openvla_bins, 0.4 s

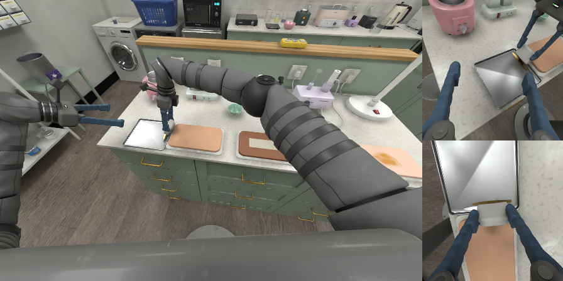R -201 -81 660, -18 64 74, 9 -74 66, 53. L -405 -106 583, 57 -10 81, 71 55 -43, 124. Camera 530, 0 -62 -79

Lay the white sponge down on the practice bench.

162 119 99 134 103 147 109 128 128 128 128 128 128 255
